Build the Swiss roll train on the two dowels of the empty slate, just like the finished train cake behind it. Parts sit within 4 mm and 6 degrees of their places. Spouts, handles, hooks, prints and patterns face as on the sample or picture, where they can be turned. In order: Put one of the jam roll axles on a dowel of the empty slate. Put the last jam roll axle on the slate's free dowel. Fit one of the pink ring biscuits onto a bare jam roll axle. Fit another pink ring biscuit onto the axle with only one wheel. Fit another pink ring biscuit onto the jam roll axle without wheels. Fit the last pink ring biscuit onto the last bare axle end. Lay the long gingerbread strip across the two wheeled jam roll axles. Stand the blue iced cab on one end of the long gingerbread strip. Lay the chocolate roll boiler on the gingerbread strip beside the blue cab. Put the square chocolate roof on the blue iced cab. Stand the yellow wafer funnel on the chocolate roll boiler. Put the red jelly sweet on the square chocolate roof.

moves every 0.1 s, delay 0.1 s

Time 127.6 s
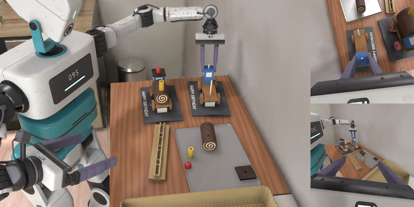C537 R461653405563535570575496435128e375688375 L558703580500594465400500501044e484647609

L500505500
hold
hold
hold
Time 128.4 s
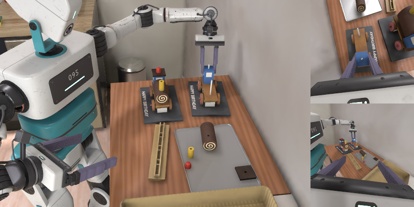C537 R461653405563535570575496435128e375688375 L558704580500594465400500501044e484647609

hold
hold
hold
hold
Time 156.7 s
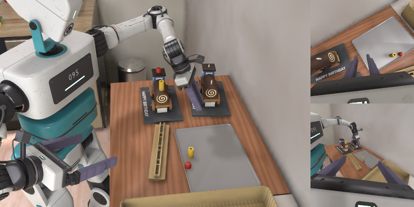C537 R461653406563535570575496435128e375688375 L541702507540591490472502404034e503640588

L487513453500505503500
L487513455499505503500e517497461
L488512457500505503500
L489512459500505502500
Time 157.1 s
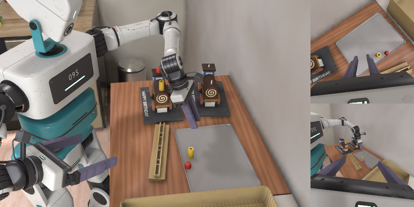C537 R461653405563535570575496435128e375688375 L535708488535593488465501406034e511639571

L490513462500504502500
L491513468500504502500
L494511478
L497508487499502501500
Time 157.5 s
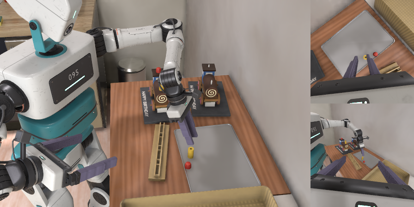C537 R461653405563535570575496435128e375688375 L532714474532594487460501408034e515642557

L499504495
hold
L500500500
hold
L500501500
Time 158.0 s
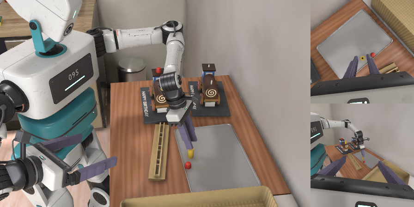C537 R461653405563535570575496435128e375688375 L531715472531594486459499409034e515642556

L500503500
L500507501
L500513501
L500517500
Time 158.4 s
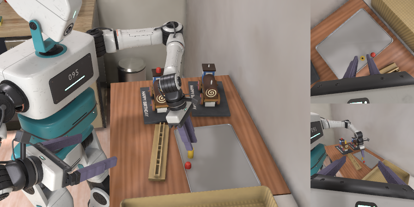C537 R461653405563535570575496435128e375688375 L531718472531594486459500409034e515644556

L500518499
L500516500
L500512500
L500508500
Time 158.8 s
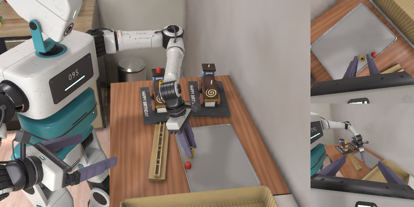C537 R461653405563535570575496435128e375688375 L531725472531594486459499409034e515647556

L500503500e499498499
hold
hold
L500500500500500500485
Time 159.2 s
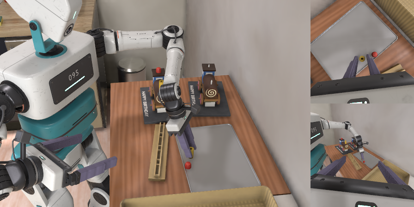C537 R461653405563535570576496435128e375689375 L531725472531594486459499409034e515647555

hold
hold
hold
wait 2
L500495501
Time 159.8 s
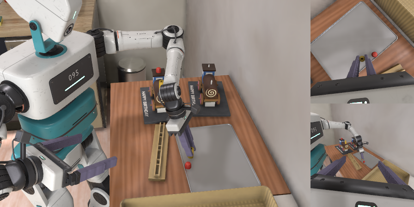C537 R461653405563535570575496435128e375689375 L531725472531594486459499409021e515647555

L500489503
L504483511500499500500
L508479521
L511477532500498500500
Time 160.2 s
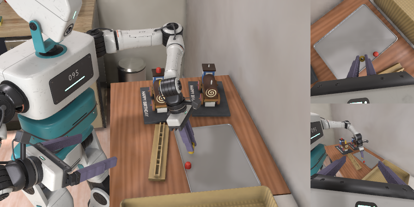C537 R461653405563535570576496435128e375689375 L533719477531594486460499408021e514644561

L513477540
L515478544501498500500
L516479545501497500500e484491541
L516480546500497500500
